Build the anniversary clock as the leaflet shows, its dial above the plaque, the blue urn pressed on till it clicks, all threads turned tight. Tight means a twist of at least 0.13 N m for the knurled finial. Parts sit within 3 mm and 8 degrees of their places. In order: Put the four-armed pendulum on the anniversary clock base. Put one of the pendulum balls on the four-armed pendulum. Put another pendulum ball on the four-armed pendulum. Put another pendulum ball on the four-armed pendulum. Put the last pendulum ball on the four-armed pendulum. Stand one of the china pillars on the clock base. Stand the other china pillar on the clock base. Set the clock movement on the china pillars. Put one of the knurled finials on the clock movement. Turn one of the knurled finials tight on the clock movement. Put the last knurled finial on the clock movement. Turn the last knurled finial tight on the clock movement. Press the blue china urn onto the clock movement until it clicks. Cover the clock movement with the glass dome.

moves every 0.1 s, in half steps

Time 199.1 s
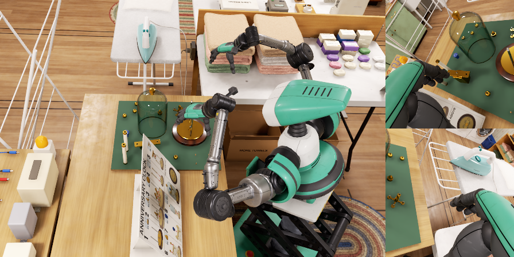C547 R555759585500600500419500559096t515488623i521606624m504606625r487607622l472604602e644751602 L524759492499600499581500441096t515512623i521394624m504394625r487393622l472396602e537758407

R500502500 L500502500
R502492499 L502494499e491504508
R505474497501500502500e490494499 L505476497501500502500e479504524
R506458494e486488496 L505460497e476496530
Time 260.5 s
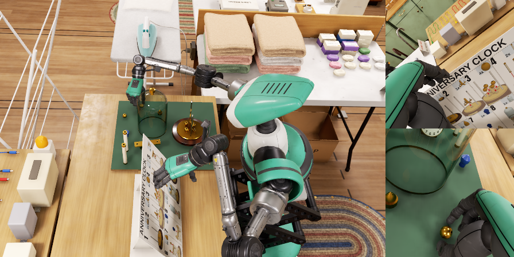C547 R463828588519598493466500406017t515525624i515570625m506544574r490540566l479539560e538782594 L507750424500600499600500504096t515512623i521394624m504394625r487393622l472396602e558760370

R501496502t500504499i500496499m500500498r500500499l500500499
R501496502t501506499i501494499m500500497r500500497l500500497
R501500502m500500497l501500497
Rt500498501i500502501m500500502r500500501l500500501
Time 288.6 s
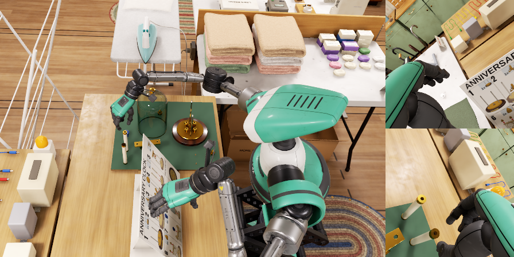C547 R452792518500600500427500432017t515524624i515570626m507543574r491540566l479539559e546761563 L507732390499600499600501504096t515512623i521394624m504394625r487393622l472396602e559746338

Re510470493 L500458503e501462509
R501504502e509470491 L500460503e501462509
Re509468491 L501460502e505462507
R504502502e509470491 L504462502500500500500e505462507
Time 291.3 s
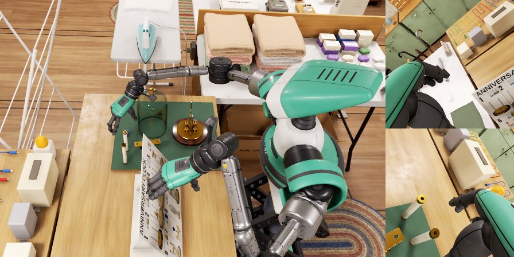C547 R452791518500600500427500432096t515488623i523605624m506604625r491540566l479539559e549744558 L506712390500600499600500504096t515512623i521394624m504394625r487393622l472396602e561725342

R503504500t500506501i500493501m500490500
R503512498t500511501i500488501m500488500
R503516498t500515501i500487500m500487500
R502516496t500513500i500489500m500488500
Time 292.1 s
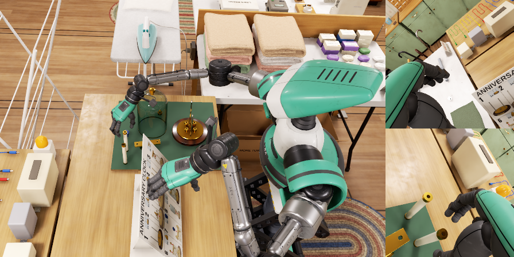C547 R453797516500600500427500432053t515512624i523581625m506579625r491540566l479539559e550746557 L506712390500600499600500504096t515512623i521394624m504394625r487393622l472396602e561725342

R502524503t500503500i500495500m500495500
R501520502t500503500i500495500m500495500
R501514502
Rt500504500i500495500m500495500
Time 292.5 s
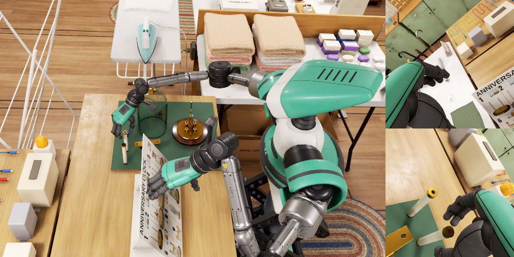C547 R453802516500600500427500432039t515518624i523573625m506571625r491540566l479539559e550748557 L506712390500600499600500504096t515512623i521394624m504394625r487393622l472396602e561725342

Rt500505500i500495500m500495500
Ri500495500m500495500
Rt500505500i500495500m500495500
Rt500505500i500495500m500495500
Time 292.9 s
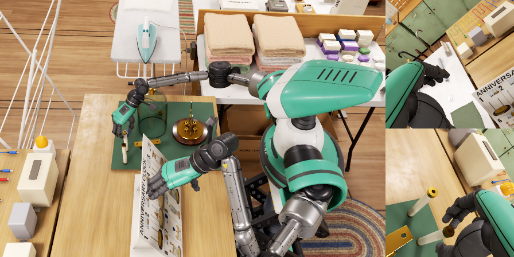C547 R453802516500600500427500432028t515523625i523567626m506565625r491540566l479539559e550748557 L506712390500600499600500504096t515512623i521394624m504394625r487393622l472396602e561725342

Rt500505500i500495500m500495500
Rt500505500i500495500m500495500
Rt500505500i500494500m500495500
Rt500505500i500494500m500495500
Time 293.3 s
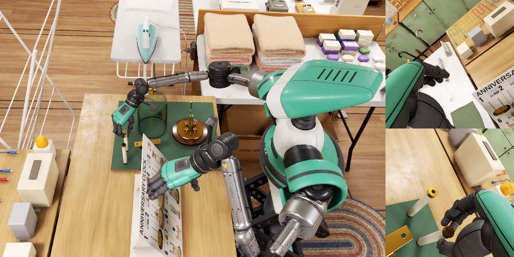C547 R453802516500600500427500432016t515529625i523561626m506559625r491540566l479539559e550748557 L506712390500600499600500504096t515512623i521394624m504394625r487393622l472396602e561725342

Rt500505500i500494500m500495500
Rt499500500i500494500m500499500
Rt500504499i500498499m500498499
R501484502t500509497i500497498m500497498r500500499l500501499
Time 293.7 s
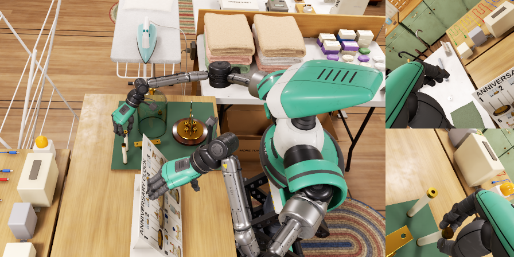C547 R453802516500600500427500432013t515529625i524556626m506557626r491540566l479539559e550748557 L506712390500600499600500504096t515512623i521394624m504394625r487393622l472396602e561725342

R501460502t501511497m500496498r500500497l501500497
R502438503i499497499
R507426503t501508498i499496499m499495498r500500497l501501497
R526422509t501509498m499494498r499500497l500500497
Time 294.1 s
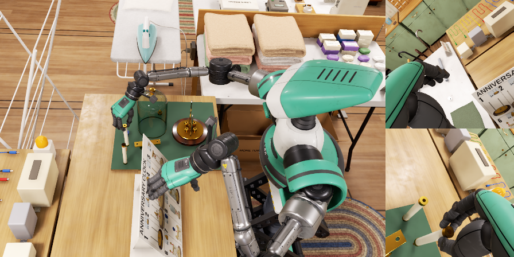C547 R453790517500600500427499432011t515531624i524557626m506557626r491540563l479539556e550744559 L506712390500600499600500504096t515512623i521394624m504394625r487393622l472396602e561725342

R548424515500496500500t501510497i499495498e532466541
R568428523500494500500r500500497l500500498
R583432527499494498500m500494497r500501497l501501498
R591438529499492498500
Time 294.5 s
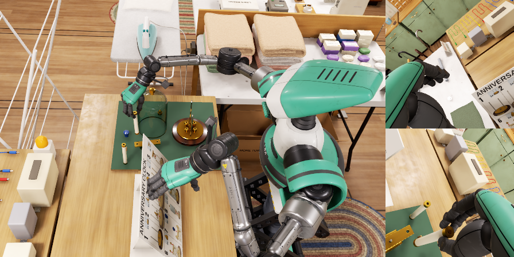C547 R466774521499600500429499430010t515532624i524557625m506557626r490540559l479540553e560737569 L506712390500600499600500504096t515512623i521394624m504394625r487393622l472396602e561725342

R592442530499492498500r500501498l500501498
R595446531499492498500
R597450530499492498500
R600452530499492498500r499501498l500501499
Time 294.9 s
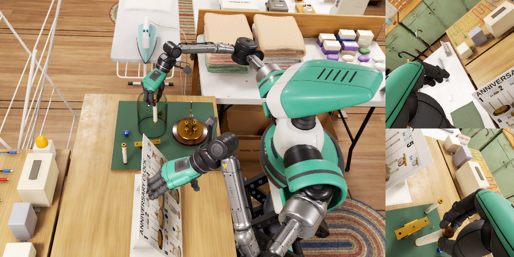C547 R486762527499600500433499426010t515531624i524556625m506556626r490541557l479540552e577731579 L506712390500600499600500504096t515512623i521394624m504394625r487393622l472396602e561725342

R601456532499490498500
R604462532499492498500
R605470534499492498500
R598484531499494498500e600464503
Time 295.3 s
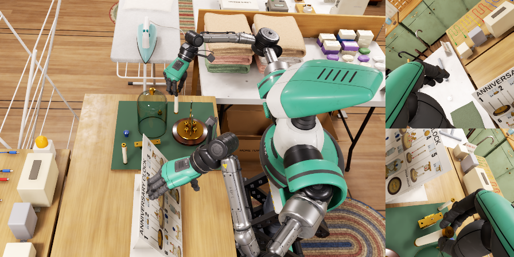C547 R508753533499600500438499422010t515531624i524556625m506556626r490542556l478541551e598722583 L506712390500600499600500504096t515512623i521394624m504394625r487393622l472396602e561725342

R586500528499496498500
R558518520499496498500
R528536512
R509532506
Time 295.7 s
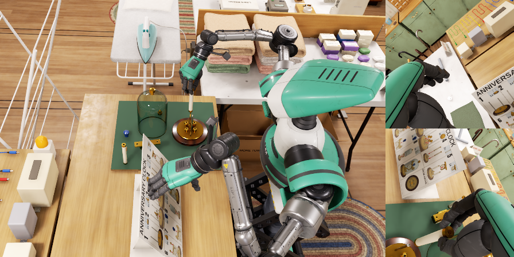C547 R521756537499600500440499420010t515531624i524556625m506556626r490542556l478541551e613718582 L506711390500600499600500504096t515512623i521394624m504394625r487393622l472396602e562724342

hold
R502504503
hold
hold
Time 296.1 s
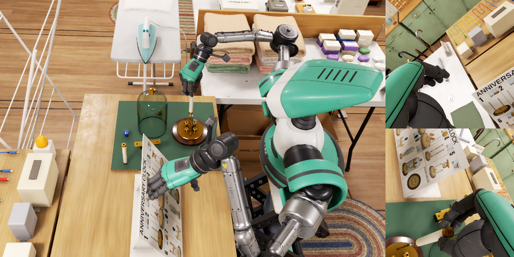C547 R521758537500600500440500420010t515531624i524556625m506556626r490542556l478541551e614717582 L506712390500600499600500504096t515512623i521394624m504394625r487393622l472396602e562724342

hold
R506502501
R513504501
R516504501
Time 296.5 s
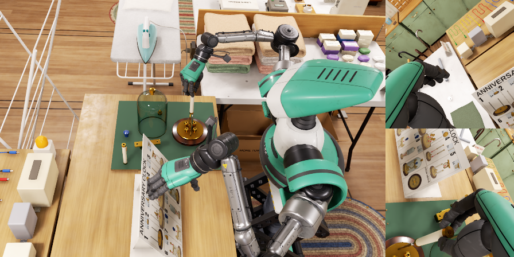C547 R522758537500600500440500420010t515531624i524556625m506556626r490542556l478541551e615717582 L506712390500600499600500504096t515512623i521394624m504394625r487393622l472396602e562724342

R516504501t502511497r500501500
R508506501
R501508502
R500508503
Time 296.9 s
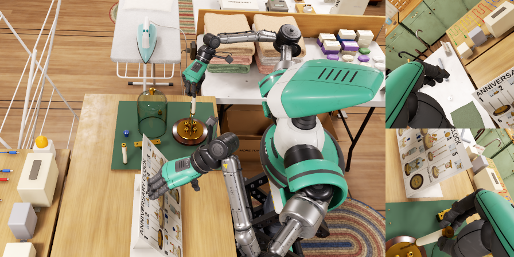C547 R524759537500600500440500420010t516531624i524557625m506556625r490543556l478541551e616717581 L506711390500600499600500504096t515512623i521394624m504394625r487393622l472396602e562724342

R500508503
R500508503
R501508502
R501510502
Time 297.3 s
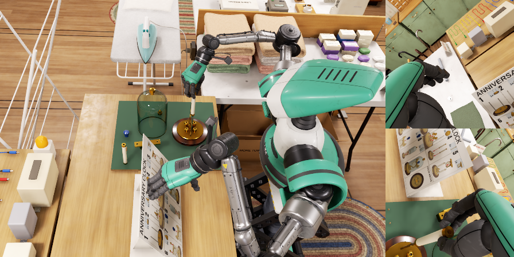C547 R523760537500600500440500420010t516531624i524557625m506556625r490543556l478541551e616717581 L506712390500600499600500504096t515512623i521394624m504394625r487393622l472396602e562724342

R501510502
hold
hold
hold
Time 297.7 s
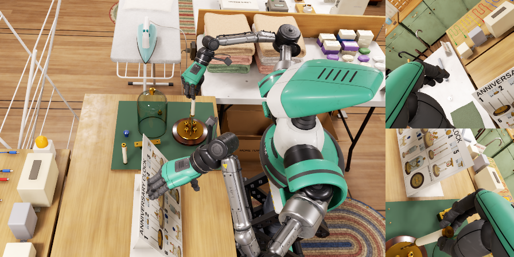C547 R523761537500600500440500420010t516531624i524557625m506556625r490543556l478541551e616717581 L506712390500600499600500504096t515512623i521394624m504394625r487393622l472396602e562724342

R507520500
R509538499
R510552500
R507560500
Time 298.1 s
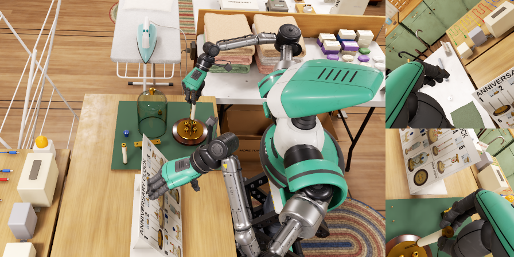C547 R524770536500600500440500420010t516531624i524557625m506556625r490543556l478541551e617716581 L506712390500600499600500504096t515512623i521394624m504394625r487393622l472396602e562724342

R504568502
R501574502
R501574502
R504572502
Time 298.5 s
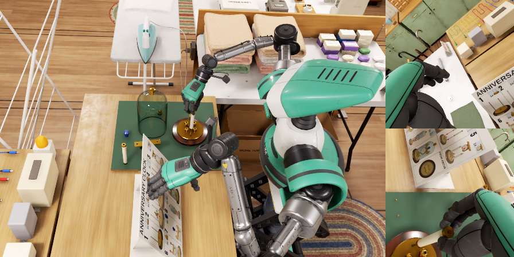C547 R524785536500600499440500420010t516531624i524556625m506556625r490543556l478541551e615716582 L506712390500600499600500504096t515512623i521394624m504394625r487393622l472396602e562724342

R504562502
R503548500t500508498i499496499m500496498
R503534500t500503500i500499500m500498500
R503524500t500499500i500501500m500501500
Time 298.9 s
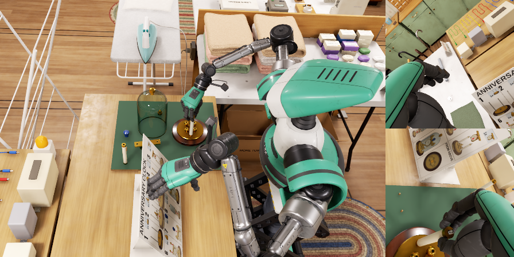C547 R524794536500600499440499420012t515530625i524557625m506557626r490543556l478541551e612718582 L506712390500600499600500504096t515512623i521394624m504394625r487393622l472396602e562724342

R503514500t501499500i500502500m500501500
Rt501498500i500502500m500502500
Rt501498500i500503500m500502500
Rt500495500i500508500m500507500r500499501l500499501
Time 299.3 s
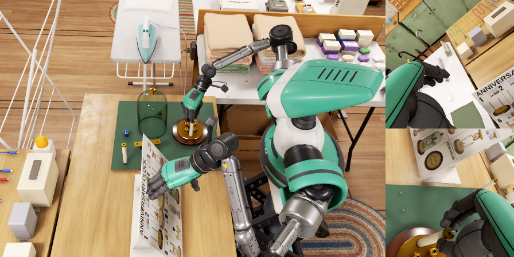C547 R524795536500600499440499420016t516528625i524559625m506559626r490543556l478541551e612718582 L506712390500600499600500504096t515512623i521394624m504394625r487393622l472396602e562724342

Rt499496500i500508500m500508499r500498504l501497503
Rt499499499r500499503l500499504
Rt499501500r500499507l500499503
R502498503l500500505
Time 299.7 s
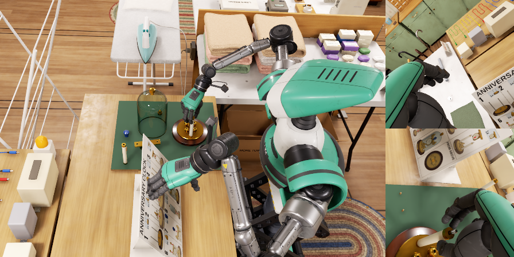C547 R524795536500600499440499420026t515526624i524566625m506567625r490541562l478539555e612718582 L506712390500600499600500504096t515512623i521394624m504394625r487393622l472396602e562724342

R505478507
R506458508r500500502l501500504
R509442509r500500502
R507438510t500498500i500503500m500503500
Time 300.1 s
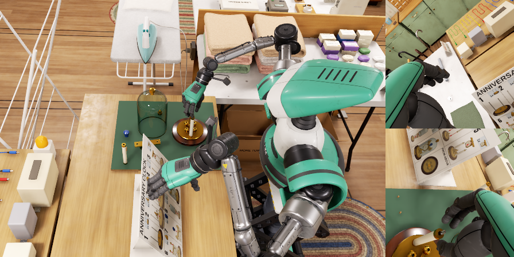C547 R525785538499600500440499420026t515526625i524567625m506567625r490540566l479539559e615716581 L506711390500600499600500504096t515512623i521394624m504394625r487393622l472396602e562724342

R494448502500498500500
R474462491500496500500
R447480477499494498500t500499500
R425492463499492498500 L500502503
